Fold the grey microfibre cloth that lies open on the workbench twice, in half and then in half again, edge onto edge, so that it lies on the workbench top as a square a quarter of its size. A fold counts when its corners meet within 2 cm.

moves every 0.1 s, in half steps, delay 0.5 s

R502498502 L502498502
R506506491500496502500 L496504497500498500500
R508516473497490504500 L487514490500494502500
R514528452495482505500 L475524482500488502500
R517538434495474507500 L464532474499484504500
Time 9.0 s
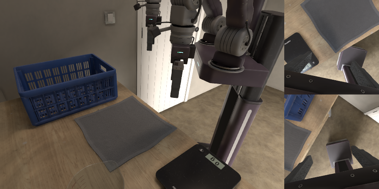C532 R512566470500600500515500599110e568486498 L529574377500600500515500599110e574476410

R521548422492470509500 L459540469497480504500
R524552419490466511487 L457542469497478506487
R524552417488464512500 L453542468497476506500
R524554417486464514480 L453542468497476506488
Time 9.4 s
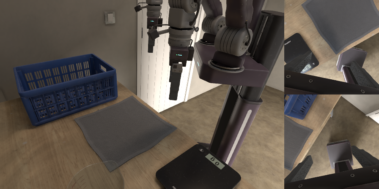C532 R514569465498600499508501600110e569486496 L526577374499600500511500599110e570477408

R524554417486464514500 L455542466497476506500
R526554417485464516487 L453542466499476506487
R526554417485464516500 L453542466499476506500
R524554415487462516488 L453542464497476506488
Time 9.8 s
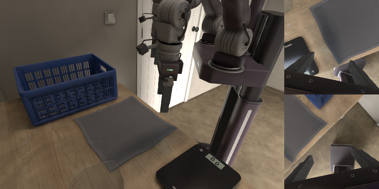C532 R518580447492599492484507598097e570488489 L516586367497600499495501600097e561483401

R524552415490462514500 L453540464497476508500
R524550415491462515496 L453540466497476508496
R524548413493462515500 L453542466497476506500
R523546411493462515500 L453542466497476506500
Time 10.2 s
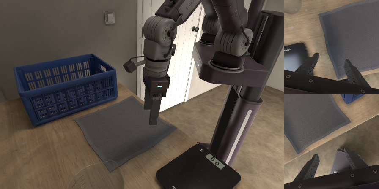C532 R523593429485597480458512590072e571492481 L506595360495600498477501597072e552492394

R521546410496462513500 L453542466497476506500
R521544410500462510500 L455542466497476506500
R520540416503464509500 L458542471497476506500
R516538426505468509500 L465540476497478506500
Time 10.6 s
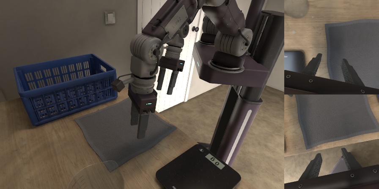C532 R528604410482594470433511574056e571501471 L495605352492600495460501592056e544503388

R513534443503472507500 L475536482497484506500
R508530463501476504500 L486528490499488504500
R505520483502484502500 L494518497500492502500
R503508494500494502500
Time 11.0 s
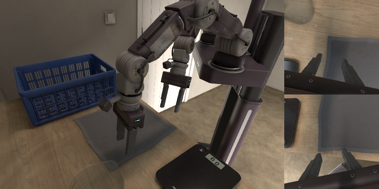C532 R532614392484593466415505553056e571515460 L486615345490599492445501583056e538517384

hold
hold
hold
hold
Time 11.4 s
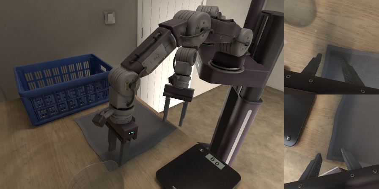C532 R534621383487593467407500538056e571528455 L482621342489599491437500577056e536526383

hold
R503496505 L504496503
R503496505 L506494503
hold
hold
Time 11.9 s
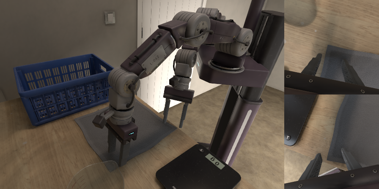C532 R534621382486593466407500537056e571529455 L481621342489599491437500577056e536526383

hold
R502500502500500500468 L502500502500500500468
R504510501 L506510503
R506518501 L508518503
R506518501 L508518501500500502500
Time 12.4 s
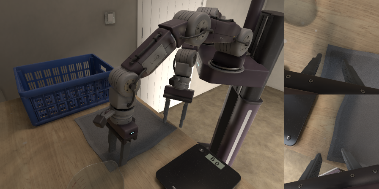C532 R534620382486593466407500538056e571528456 L482621342489599491437500577056e536525383

R504514501 L506516501
R502512500 L504510501
R502508500 L502506502
R502504498 L502502502
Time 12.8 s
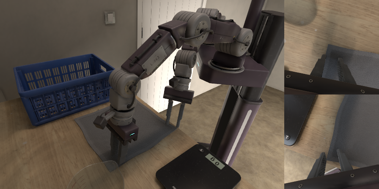C532 R534623382487593466407500538024e571530455 L482623342489599491437500577024e536526382

R502504498 L502502502
R500506500
R500508500500500500490 L502502502500500500490
R500506502500500500490 L500504502500500500490
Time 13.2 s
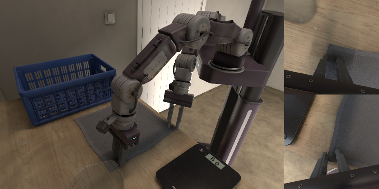C532 R534626382486593466407500538024e571532455 L483626342488599491437500577024e536528382

R499506504500500500490 L499504504500500500490
R497506504500500500490 L499504506500500500490
R497506504500500500493 L497504506500500498493
R497508506502500500494 L497504506500500498493
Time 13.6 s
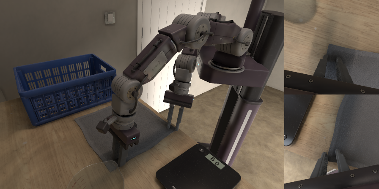C532 R534626381486593466407500538024e571534454 L483626342488599490437500577024e536528382

R497508506 L499504506
R497508506 L499504506500500500495
hold
hold
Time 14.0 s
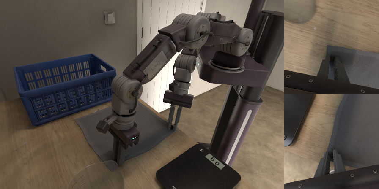C532 R533626381486593465407500538005e571533455 L482626342488599490437500577006e535528382

hold
R500500502500500500500
hold
hold
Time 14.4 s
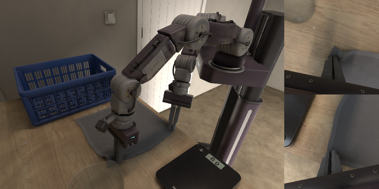C532 R533626381486593466407500538004e571534455 L482626343488599490437500577002e535528383

hold
L500504502
R500498502
hold
R500500502
hold
